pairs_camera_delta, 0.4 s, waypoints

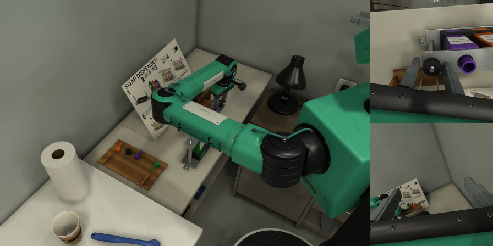R 657 -402 1201, -77 -43 48, 63 -39 67, 110. L 156 -90 1419, -2 68 74, -71 51 -49, 40. Base. Camera 1136, 1 -68 -74

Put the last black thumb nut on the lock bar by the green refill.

R: position x=+0 y=+0 z=+0 rotation rx=+0.1 ry=+0.0 rz=+0.0 | L: position x=-1 y=+1 z=+0 rotation rx=+0.0 ry=+0.1 rz=+0.0 | base forward=+0 left=+0 turn_left=+0.0
